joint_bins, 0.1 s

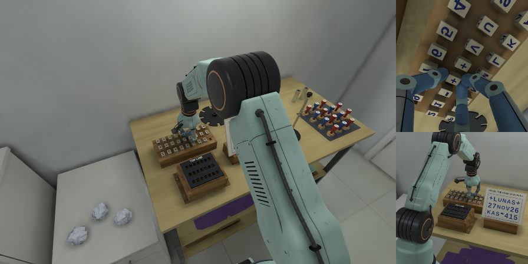R joints 2 41 82 1 44 -3, 593 -20 73, 10 0 -99, 99 1 10, 15, tips 0 -31 146, 7 4 148, -7 4 148. Torso joints 275. Base. Camera 46 177 705, 63 -28 -73, -41 -91 0

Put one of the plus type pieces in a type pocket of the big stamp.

128 128 128 128 128 128 0 128 128 128 128 128 128 128 128 128 128 128 128 128
